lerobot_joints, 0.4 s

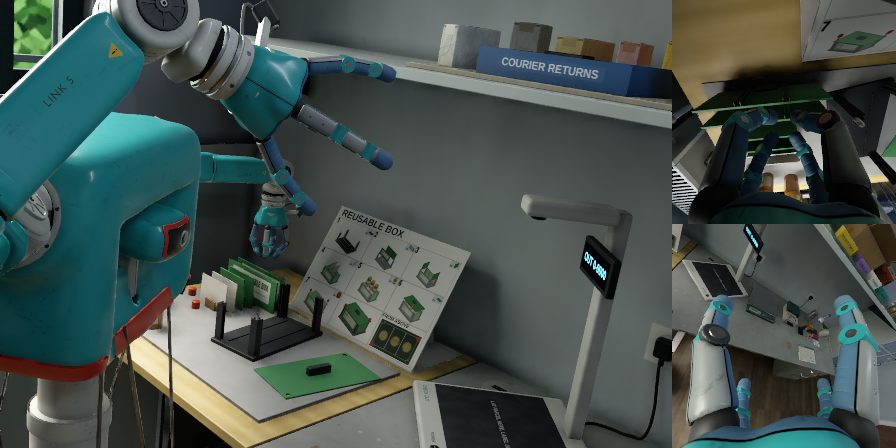R joints 45 87 12 121 102 -72 113, 409 -304 624, 75 51 -43, 54 -84 -4, 126, tips 0 -73 123, 72 0 123, 0 72 123, -72 0 123. L joints -28 69 34 63 -105 87 -45, 132 793 144, 2 -4 -100, 100 1 2, 23, tips 0 18 123, 18 0 123, 0 -18 123, -18 0 123. Torso joints 480. Base. Camera 486 -1010 730, -10 96 -26, 98 14 12
{"right_j1.pos": 45.5, "right_j2.pos": 86.9, "right_j3.pos": 11.6, "right_j4.pos": 120.7, "right_j5.pos": 101.7, "right_j6.pos": -72.0, "right_j7.pos": 113.3, "right_grip.pos": 100, "right_thumb_x.pos": 0.0, "right_thumb_y.pos": -72.6, "right_thumb_z.pos": 123.2, "right_index_x.pos": 72.4, "right_index_y.pos": 0.0, "right_index_z.pos": 123.3, "right_middle_x.pos": 0.0, "right_middle_y.pos": 72.4, "right_middle_z.pos": 123.3, "right_ring_x.pos": -72.4, "right_ring_y.pos": 0.0, "right_ring_z.pos": 123.3, "left_j1.pos": -28.4, "left_j2.pos": 69.0, "left_j3.pos": 33.9, "left_j4.pos": 62.5, "left_j5.pos": -104.6, "left_j6.pos": 87.4, "left_j7.pos": -45.1, "left_grip.pos": 18, "left_thumb_x.pos": 0.0, "left_thumb_y.pos": 18.2, "left_thumb_z.pos": 123.4, "left_index_x.pos": 18.1, "left_index_y.pos": 0.0, "left_index_z.pos": 123.1, "left_middle_x.pos": 0.0, "left_middle_y.pos": -17.8, "left_middle_z.pos": 122.8, "left_ring_x.pos": -18.1, "left_ring_y.pos": 0.0, "left_ring_z.pos": 123.1, "t1.pos": 479.6, "forward.pos": 0.0, "left.pos": 0.0, "turn_left.pos": 0.0}

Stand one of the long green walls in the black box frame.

{"right_j1.pos": 45.5, "right_j2.pos": 86.9, "right_j3.pos": 11.7, "right_j4.pos": 120.7, "right_j5.pos": 101.6, "right_j6.pos": -72.0, "right_j7.pos": 113.3, "right_grip.pos": 100, "right_thumb_x.pos": 0.0, "right_thumb_y.pos": -72.5, "right_thumb_z.pos": 123.2, "right_index_x.pos": 72.3, "right_index_y.pos": 0.0, "right_index_z.pos": 123.3, "right_middle_x.pos": 0.0, "right_middle_y.pos": 72.3, "right_middle_z.pos": 123.3, "right_ring_x.pos": -72.3, "right_ring_y.pos": 0.0, "right_ring_z.pos": 123.3, "left_j1.pos": -21.6, "left_j2.pos": 70.5, "left_j3.pos": 28.3, "left_j4.pos": 48.6, "left_j5.pos": -107.1, "left_j6.pos": 83.3, "left_j7.pos": -49.4, "left_grip.pos": 18, "left_thumb_x.pos": 0.0, "left_thumb_y.pos": 18.1, "left_thumb_z.pos": 123.3, "left_index_x.pos": 17.9, "left_index_y.pos": 0.0, "left_index_z.pos": 123.3, "left_middle_x.pos": 0.0, "left_middle_y.pos": -18.1, "left_middle_z.pos": 123.0, "left_ring_x.pos": -17.9, "left_ring_y.pos": 0.0, "left_ring_z.pos": 123.3, "t1.pos": 479.6, "forward.pos": 0.0, "left.pos": 0.0, "turn_left.pos": 0.0}
